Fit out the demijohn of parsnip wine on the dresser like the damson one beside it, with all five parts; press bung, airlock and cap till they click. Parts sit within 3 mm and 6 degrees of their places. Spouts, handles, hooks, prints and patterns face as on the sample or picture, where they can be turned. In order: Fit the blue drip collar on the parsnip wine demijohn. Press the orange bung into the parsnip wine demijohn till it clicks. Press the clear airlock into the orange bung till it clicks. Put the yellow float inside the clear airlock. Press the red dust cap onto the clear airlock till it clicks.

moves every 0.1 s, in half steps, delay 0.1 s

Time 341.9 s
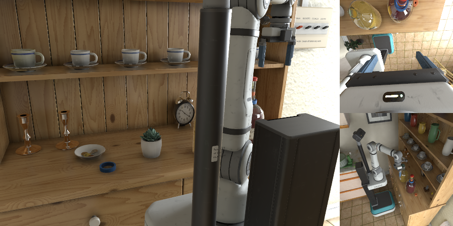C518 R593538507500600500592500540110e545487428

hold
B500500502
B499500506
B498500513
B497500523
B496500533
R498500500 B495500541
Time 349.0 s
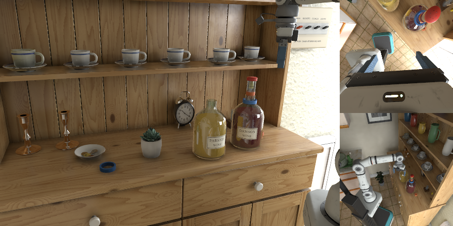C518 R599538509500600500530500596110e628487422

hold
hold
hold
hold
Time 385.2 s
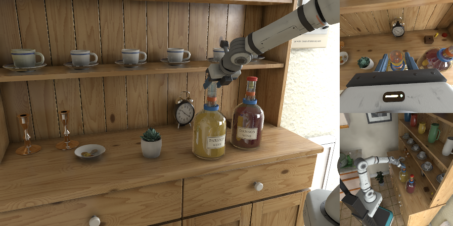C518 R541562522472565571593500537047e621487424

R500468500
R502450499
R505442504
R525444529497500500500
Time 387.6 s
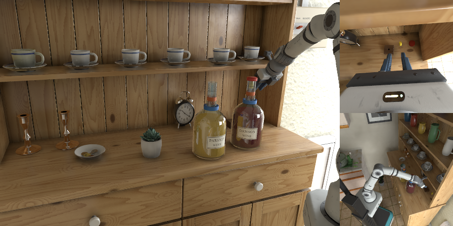C518 R603580588474576560592500539026e626500467

R490594569
R484590571500502500500
R479588571
R477580571499500498500
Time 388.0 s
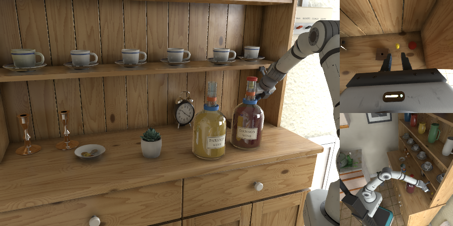C518 R602600602476576560593500537026e624513484

R476572567
R480554553500500500500
R485538537
R492516519
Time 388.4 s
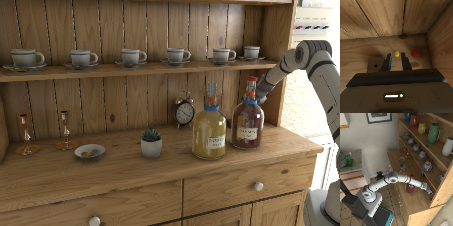C518 R597615615476577559593500537026e621528498

hold
hold
hold
hold
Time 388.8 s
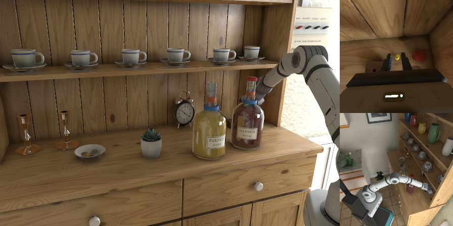C518 R596617617476577559593500537026e620531500

R499510506
R496520511
R495528514
R494524512
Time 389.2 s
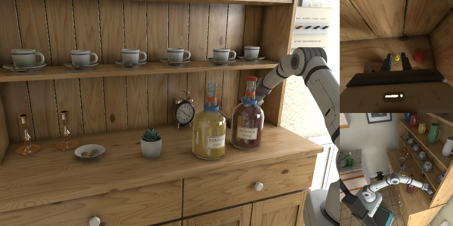C518 R596619619476577559593500537026e620533501

R498512507
hold
hold
R500498500500500500497
R500500500
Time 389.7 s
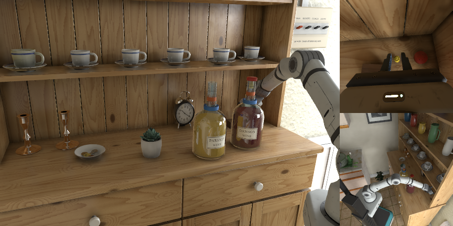C518 R595622620476577559593500537026e620536503

R500500500500500500496
R500500500500500500497
hold
R500500500500500500497
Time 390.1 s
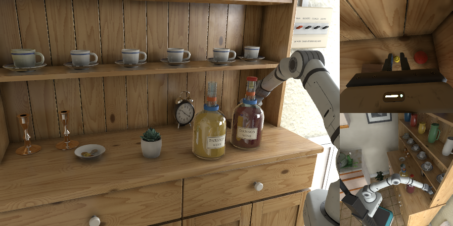C518 R595622620476577559593500537020e620536503

hold
R500500500500500500497
hold
R500498500500500500497
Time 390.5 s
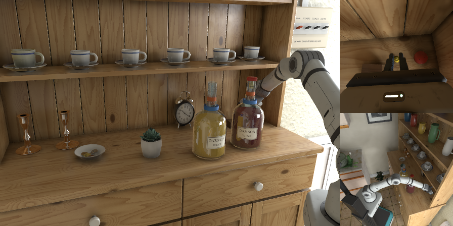C518 R595622620476577559593500537014e620536503

hold
R500498500500500500497
hold
R500500500500500500497
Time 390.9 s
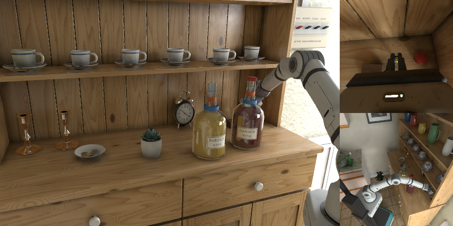C518 R595622620476577559593500537008e620536503

hold
hold
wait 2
R504486492
R509470483
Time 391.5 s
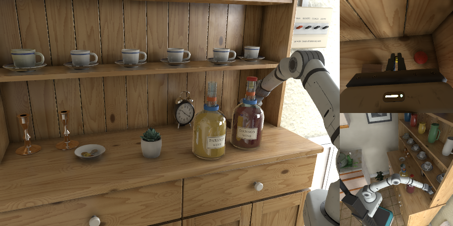C518 R595622620476577559593500537006e620536503

R526448462501498502500
R542436447503494500500
R551424435504492502500
R549418429504490502500
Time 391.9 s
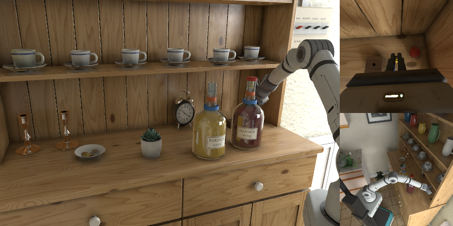C518 R601611612475576560592500539006e623526496

R538414428504490502500
R526410429503492500500
R511406429501492502500
R497404431501492502500
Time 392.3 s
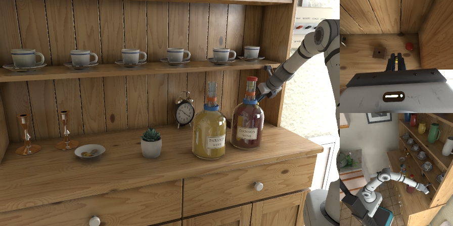C518 R608594598470574560589500545006e628510482

R482404433
R467406434500496500500
R453410435499496498500
R445414439499496498500
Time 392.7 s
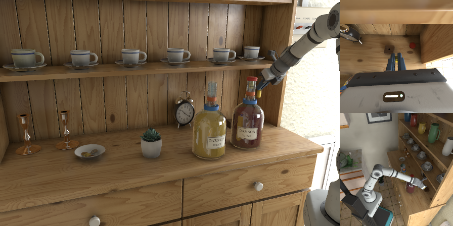C518 R604575584467573560588500548006e628499465

R435420442497496500500
R428426442
R420432443497498500500
R416438441
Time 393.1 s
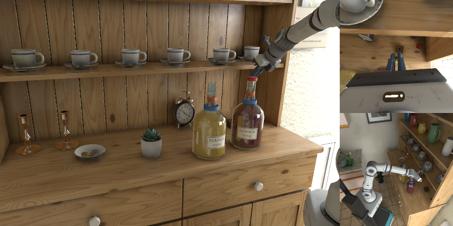C518 R591559572467574558587500550006e625492451

R414444440497496500500
R412450439
R410454436497496500500
R409460431499496498500
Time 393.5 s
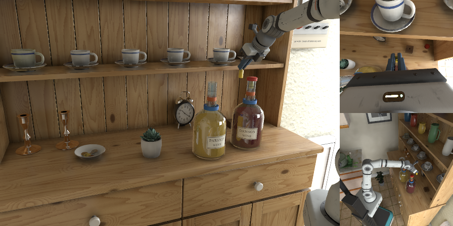C518 R574548560466575557586500551006e622490440

R411468427498496497500
R413476423497496500500
R416482418497494500500
R422488411497492500500
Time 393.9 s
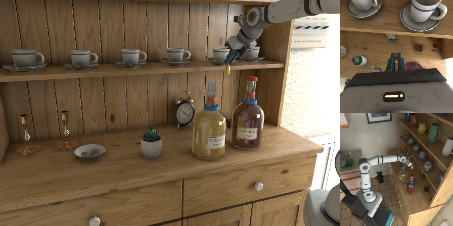C518 R556542544466576555585500553006e621488433

R431496407497492500500
R440504410498492501500
R457506427500492500500
R474506450500494500500
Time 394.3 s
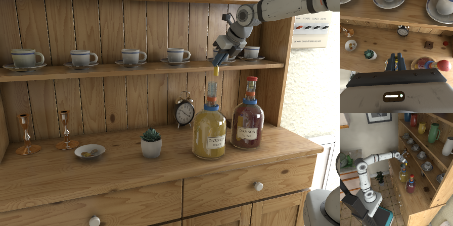C518 R543541526463577552582500558006e623487425

R488504474
R497502492498498501500
R500500500
hold
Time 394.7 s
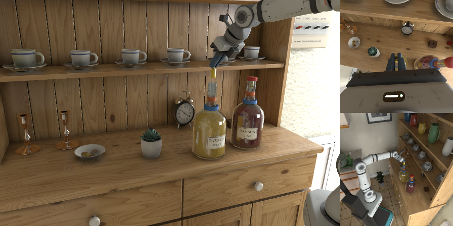C518 R541542521462577551580500560006e624487422

hold
R498516501
R498532501
R498544501
R500544500
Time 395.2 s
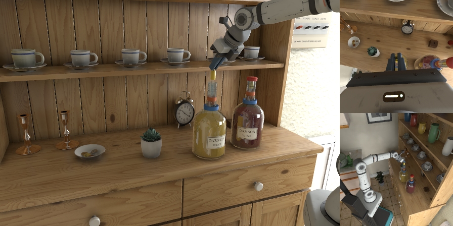C518 R540545522462577551580500560006e624487423

R500546500
R500542500
R500534500
R500524500
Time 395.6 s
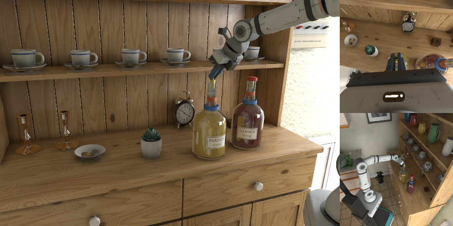C518 R540554522462577551580500560006e623487424

R500512500
hold
hold
hold
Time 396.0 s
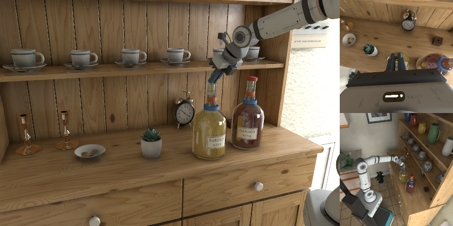C518 R540557522462577551580500560006e622487425

R500500500500500500503
hold
hold
hold
hold
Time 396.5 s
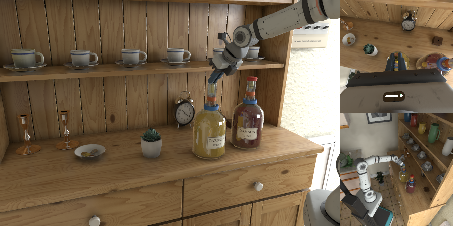C518 R540557522462577551580500560009e622487425

hold
R500478500
R505458506
R523450533500504500500
R543458565501510502540
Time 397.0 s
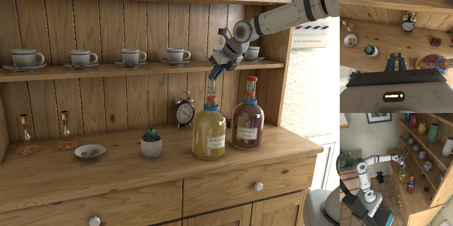C518 R541552522462577551580500560009e623487424

R561470589501514502540
R572478593503514500540
R580484590502516499540
R584490586502516499540
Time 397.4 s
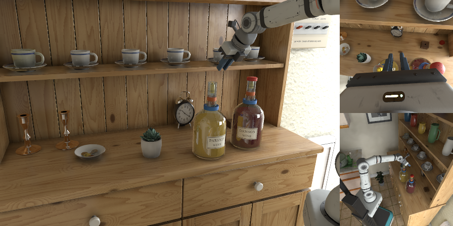C518 R553546540466576555585500552023e622488429

R586498582500516500533
R591504579500516500500
R596512572500516500500
R598520565499518498500
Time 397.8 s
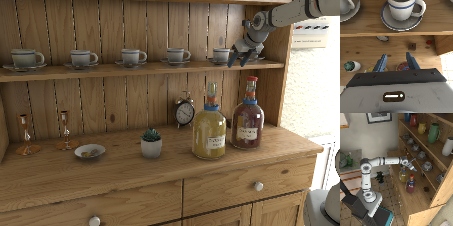C518 R571546556472577558590500543059e621489436

R599530560499518498500
R598538555498518497500
R594550554498520497500
R590560552496520498500
